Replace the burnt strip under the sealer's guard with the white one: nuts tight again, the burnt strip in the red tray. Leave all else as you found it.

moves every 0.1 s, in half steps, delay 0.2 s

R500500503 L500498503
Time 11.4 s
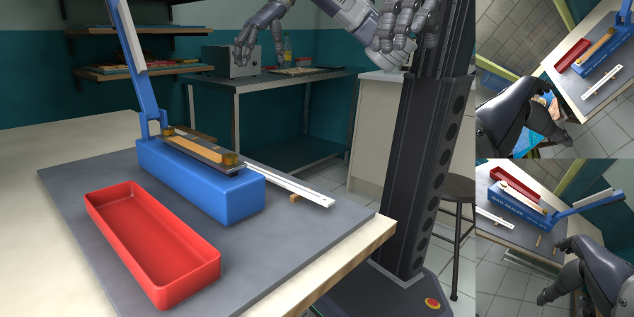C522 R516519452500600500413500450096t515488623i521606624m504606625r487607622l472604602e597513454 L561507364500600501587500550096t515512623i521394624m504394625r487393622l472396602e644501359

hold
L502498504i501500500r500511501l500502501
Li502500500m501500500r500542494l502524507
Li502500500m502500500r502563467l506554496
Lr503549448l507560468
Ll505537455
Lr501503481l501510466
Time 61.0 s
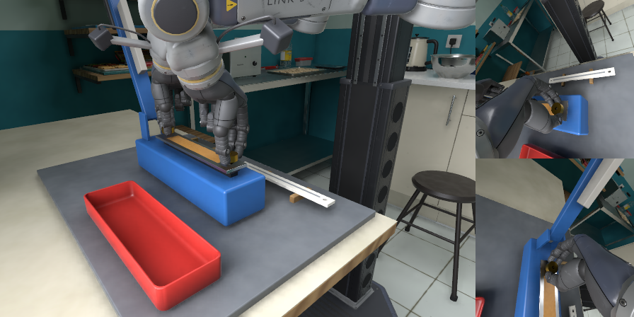C522 R465546398500600500454500589017t517530624i524562625m505562625r490541558l479541553e545495422 L497546360500600500489500401018t514470624i524437625m506437625r491460560l479460554e568493344

R500498503500392500500 L500500503500392500500
R502500504500394500500e538546555 L500500503500394500500t502489497i498505499m500506498r500499498l500499499
R500500503499398499500r500502499e513558556 L500500503500398500500i498506498
R500498503497402500500 L500500503501402499500t502487497m500507498r500499499
R500498503497404500500 L500500503501404499500t502485496i499508498m500508497r500498499
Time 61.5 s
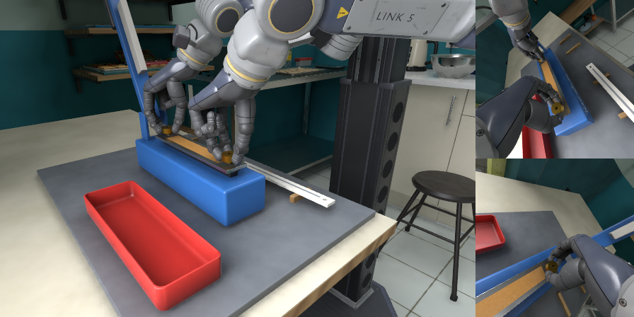C522 R465546398501600501400501507016t517531624i524563625m505562625r490542556l478542551e559508436 L497546360500600500579500438017t515469624i524437625m506437625r490459556l478459551e593505345

R500498503497404500500t498515495i498491497 L500500503500404500500
R500498503499402499500 L500500503500402500500
R500498503499396499500 L500500503499396499500t502485495
R500498503499396499500e416516487 L500500503499396499500e449536537
R500498503499412499500 L499498501499412499500
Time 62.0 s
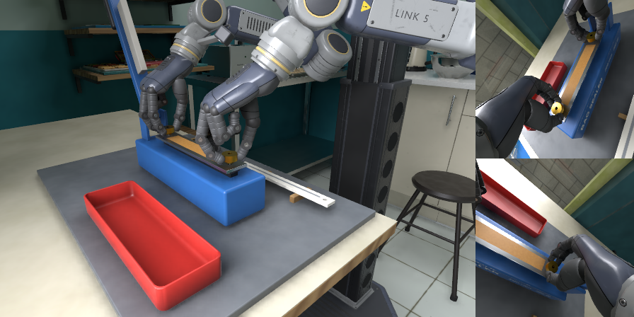C522 R465546398500600502434501425017t516531624i524563625m505562625r490543556l478542550e547519443 L497546360500600501597500525017t515469624i524437625m506438625r490457556l478459551e596516354

R500498503497438497500 L499498501499436499500
R500498503497468497500 L501500501499468499500
hold
Rt498515495m501493497
hold
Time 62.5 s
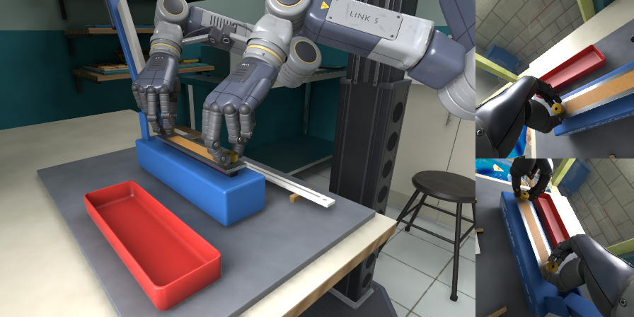C522 R465546399499600501487501401017t516531624i524563625m505562625r490543556l478542550e535520440 L497546360499600501567500574017t514470624i524438625m506438625r490457556l478459551e588520359

Lt503486496i498505498m500506498
Lt503490497i499504498m500504498
R501496501
hold
L500498503
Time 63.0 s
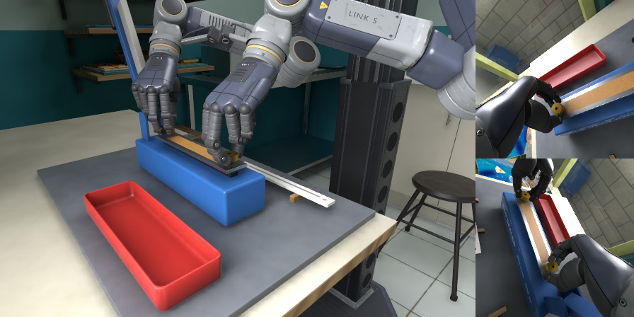C522 R465546399500600500486500401017t516531624i524562625m506563625r490543556l478542550e535520440 L497546360500600501567500574018t515470624i524437625m506438625r490457556l478459551e587519359

hold
hold
R501496501500508500500t499509498i499495499m500496499 L500498503500506500500t501493498i499503499m500503499
R501496501500522500500t500502500i500499500m500499500 L500498503500520500500t500499500i500501500m500501500
R501496501500556500500t500499500i500501500m500501500e550498508 L500498503500558500500t500501500i500499500m500499500e540486478
R500498503500590500500t501498500i500503500m500502500 L501500501501592501500t500502500i500497500m500497500
